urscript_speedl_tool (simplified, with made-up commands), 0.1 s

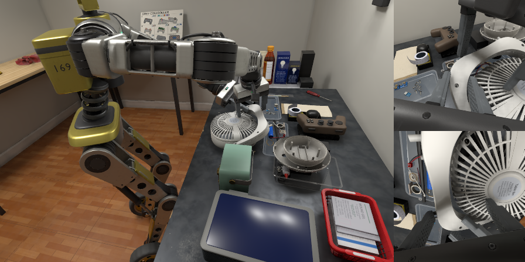R 171 420 721, 12 97 23, -97 16 -18, 88. L 170 429 773, 78 39 -49, -61 31 -73, 31. Base. Camera 1271, -5 57 82, 100 8 0

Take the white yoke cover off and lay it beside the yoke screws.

right: speedl(in_tool([0.003, 0.003, 0.014, 0.00, 0.00, 0.00]), a=5)
right: rq_move(49)
left: speedl(in_tool([0.011, -0.006, -0.010, 0.00, 0.00, 0.00]), a=5)
left: rq_move(206)
set_base([0.000, 0.000, 0.00])
